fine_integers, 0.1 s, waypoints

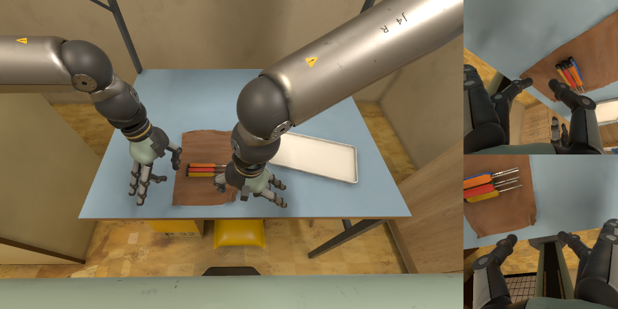R 353 -28 84, 9 4 -100, -14 -99 -6, 69, tips 0 -50 145, 23 100 131, 0 37 147, -23 102 129. L 416 168 78, -9 -20 -98, 76 -65 6, 26, tips 0 22 144, 23 -101 131, 0 -21 146, -23 -103 129. Base. Camera 126 1 571, 57 -1 -82, -1 -100 0
35287,-2840,8410,-30815,2159,-1332,6888,0,-5004,14508,2303,10011,13145,0,3654,14683,-2303,10236,12903,41626,16839,7785,27214,12409,-2503,2575,0,2245,14442,2303,-10073,13092,0,-2100,14642,-2303,-10297,12889,0,0,0

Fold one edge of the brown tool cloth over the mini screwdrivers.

35061,-2613,7889,-30708,148,-1244,4549,0,-3867,14494,2303,10324,12847,0,2224,14687,-2303,10155,12963,39883,17025,7637,28642,9376,-2363,2747,0,2330,14456,2303,-10351,12811,0,-2227,14613,-2303,-10302,12904,-1,11,6
